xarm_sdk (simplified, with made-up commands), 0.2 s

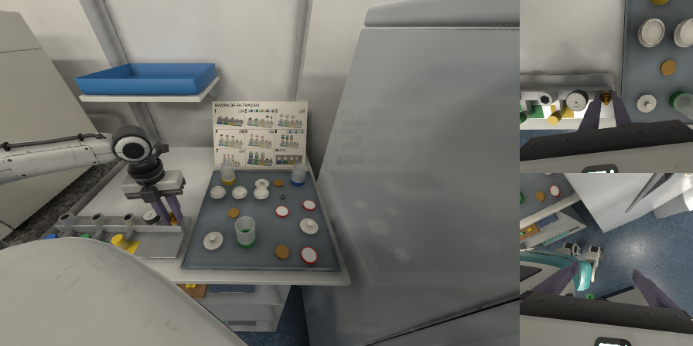R 161 -243 1179, 0 0 -100, 0 -100 0, 128. L 273 431 933, 0 0 -100, 63 -78 0, 25. Base. Head 31 40. Camera 143 44 1374, 65 40 -64, 52 -85 0
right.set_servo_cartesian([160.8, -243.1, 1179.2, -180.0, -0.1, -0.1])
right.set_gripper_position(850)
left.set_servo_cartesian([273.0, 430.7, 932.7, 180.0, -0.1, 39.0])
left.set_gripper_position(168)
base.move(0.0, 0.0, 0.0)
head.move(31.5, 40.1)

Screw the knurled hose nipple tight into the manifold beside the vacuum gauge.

right.set_servo_cartesian([160.7, -243.2, 1179.0, -180.0, -0.1, -0.1])
left.set_servo_cartesian([272.4, 430.5, 932.7, 180.0, -0.1, 12.9])
left.set_gripper_position(0)
